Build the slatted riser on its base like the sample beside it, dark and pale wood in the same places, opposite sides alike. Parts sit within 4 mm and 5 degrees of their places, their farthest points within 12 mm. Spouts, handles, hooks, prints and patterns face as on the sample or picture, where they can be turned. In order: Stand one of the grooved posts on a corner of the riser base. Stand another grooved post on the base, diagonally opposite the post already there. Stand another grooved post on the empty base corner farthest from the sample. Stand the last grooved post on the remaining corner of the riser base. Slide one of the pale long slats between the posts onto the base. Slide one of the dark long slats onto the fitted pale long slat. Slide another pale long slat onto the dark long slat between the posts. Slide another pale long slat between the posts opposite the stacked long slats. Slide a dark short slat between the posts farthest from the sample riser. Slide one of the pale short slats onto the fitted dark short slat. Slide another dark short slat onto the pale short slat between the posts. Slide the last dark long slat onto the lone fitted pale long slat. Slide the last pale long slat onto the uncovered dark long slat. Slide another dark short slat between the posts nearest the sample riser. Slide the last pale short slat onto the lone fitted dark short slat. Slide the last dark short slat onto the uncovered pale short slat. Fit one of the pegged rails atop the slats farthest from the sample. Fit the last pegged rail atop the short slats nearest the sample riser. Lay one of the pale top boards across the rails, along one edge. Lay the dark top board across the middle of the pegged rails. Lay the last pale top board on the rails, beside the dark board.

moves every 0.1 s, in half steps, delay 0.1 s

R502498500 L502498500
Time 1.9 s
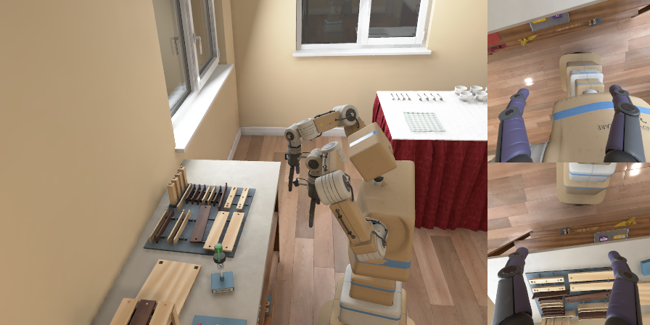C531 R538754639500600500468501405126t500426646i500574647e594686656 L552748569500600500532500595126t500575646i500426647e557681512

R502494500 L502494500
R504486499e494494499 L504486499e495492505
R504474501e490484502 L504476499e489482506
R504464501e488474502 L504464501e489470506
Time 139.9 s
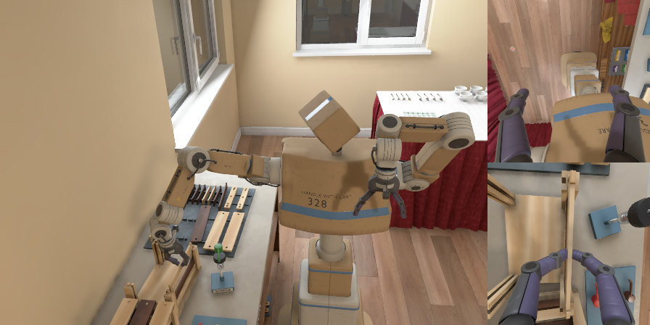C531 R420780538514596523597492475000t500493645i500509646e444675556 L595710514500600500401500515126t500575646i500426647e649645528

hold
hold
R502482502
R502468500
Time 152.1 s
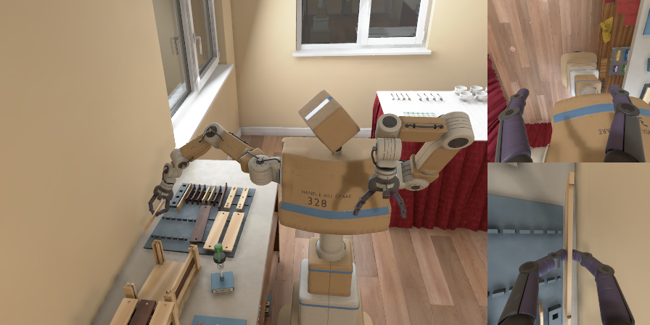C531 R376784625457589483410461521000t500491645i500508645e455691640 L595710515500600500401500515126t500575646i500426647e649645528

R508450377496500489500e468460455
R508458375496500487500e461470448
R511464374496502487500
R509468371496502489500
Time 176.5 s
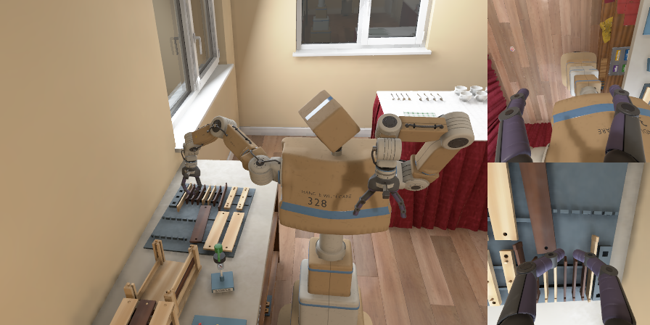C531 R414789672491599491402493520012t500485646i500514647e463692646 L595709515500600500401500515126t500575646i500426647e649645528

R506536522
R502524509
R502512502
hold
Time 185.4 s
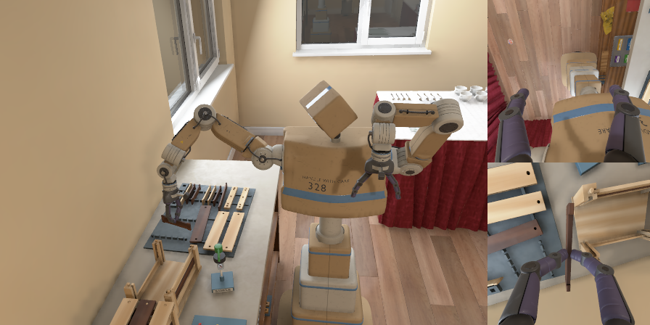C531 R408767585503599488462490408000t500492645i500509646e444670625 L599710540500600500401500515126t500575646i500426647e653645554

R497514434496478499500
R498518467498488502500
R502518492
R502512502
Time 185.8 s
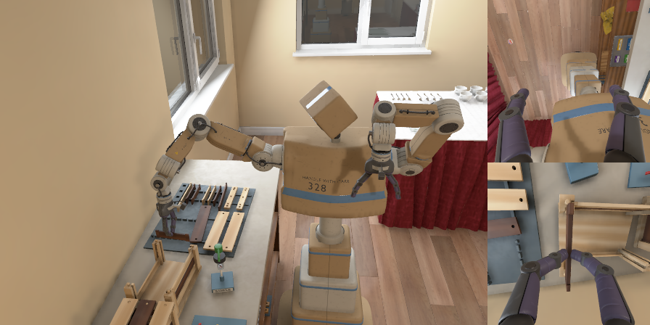C531 R407771573505599487475489404000t500492645i500509646e441674618 L599710540500600500401500515126t500575646i500426647e653645554

R502508502
R502506500
R504504501
hold
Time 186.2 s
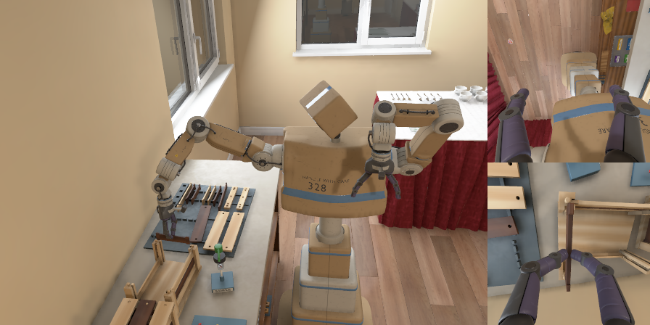C531 R407774573505599487475488404000t500492645i500509646e440676618 L599709540500600500401500515126t500575646i500426647e653645554

R502498502
hold
hold
hold
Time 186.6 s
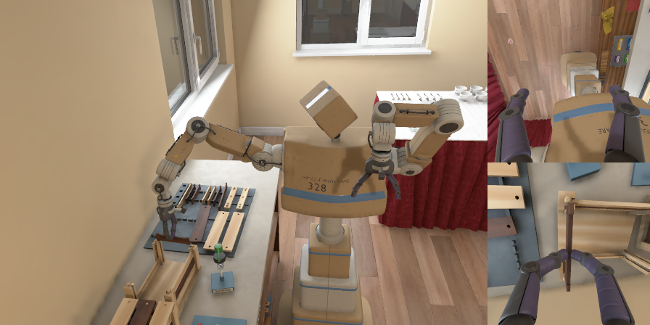C531 R407774573505599487475488404000t500492645i500509646e440676618 L599710540500600500401500515126t500575646i500426647e653645554

hold
R504496503
R505496505
hold
R503496505
hold
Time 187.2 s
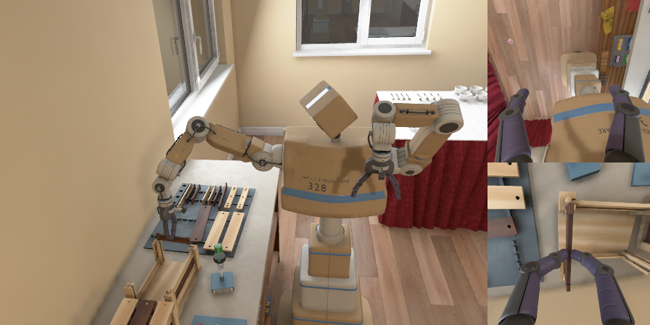C531 R407774574505599487475488404000t500492645i500509646e440676619 L599710540500600500401500515126t500575646i500426647e653645554

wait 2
R504502503
R504506503502502498500
R504508503
R504508503
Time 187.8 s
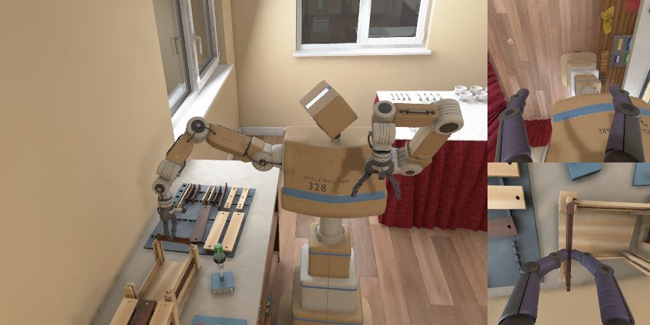C531 R407775574505599488474489404000t500492645i500509646e439677618 L599710540500600500401500515126t500575646i500426647e653645554

R504508501
R504508501
R504506503
R504508503
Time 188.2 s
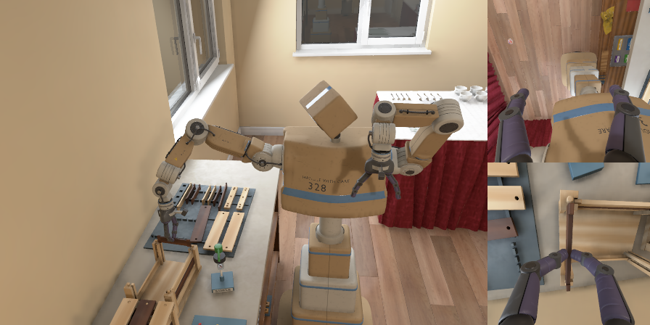C531 R407778574505599488474489404000t500492645i500509646e439678618 L599710540500600500401500515126t500575646i500426647e653645554

R502506502
Rt500526484i500460471
hold
hold
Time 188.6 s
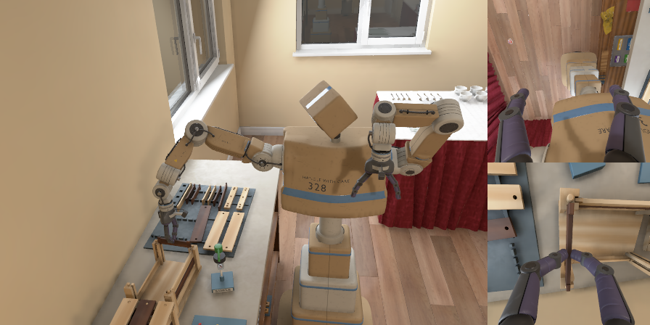C531 R407779574505599488474489404000t500492645i500509646e438679618 L599710540500600500401500515126t500575646i500426647e653645554

R504518503
R504546503
R504572503
R504588503500498500500
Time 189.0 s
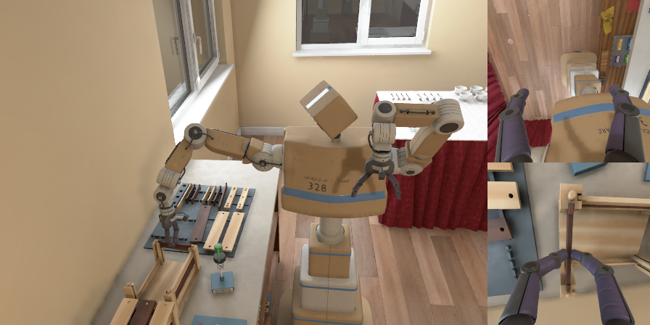C531 R407789574506599488474490404000t500492645i500509646e436686617 L599710540500600500401500515126t500575646i500426647e653645554

R504582503
R503566505
R503542505
R503526505
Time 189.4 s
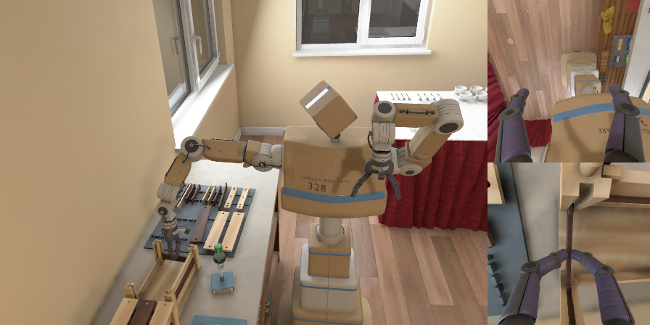C531 R407804574506599488475490404000t500492645i500509646e433698615 L599710540500600500401500515126t500575646i500426647e653645554

R503512505
R503508505
hold
hold
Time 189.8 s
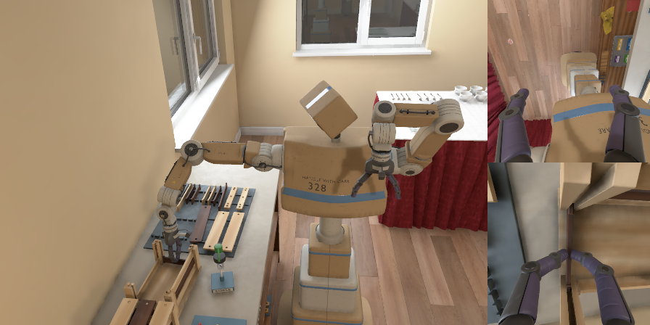C531 R407806574506599488475489404000t500492645i500509646e433701616 L599710540500600500401500515126t500575646i500426647e653645554

hold
Rt500514493i500477488
Rt500499500i500499500
Rt500498500i500502500
Rt500496500i500503500
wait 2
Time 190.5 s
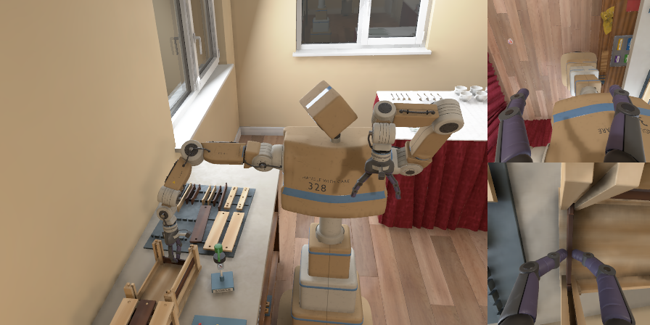C531 R407806574506599488475490404007t500489645i500513647e433701616 L599710540500600500401500515126t500575646i500426647e653645554

Ri500501500
hold
hold
Rt500499500
hold
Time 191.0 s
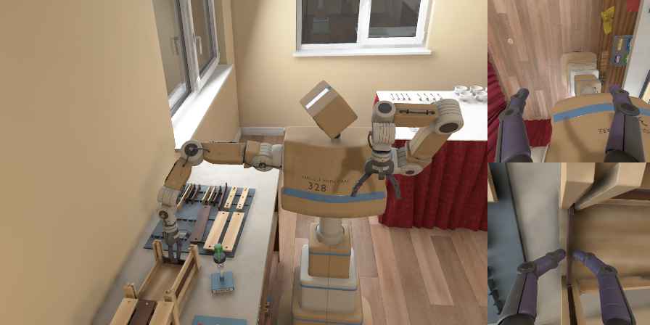C531 R407806574506599488475490404011t500487645i500514647e433701616 L599710540500600500401500515126t500575646i500426647e653645554

Rt500498501
hold
R504484503498498502500
R505464507
R509452528502490500500
R516454562508476502500
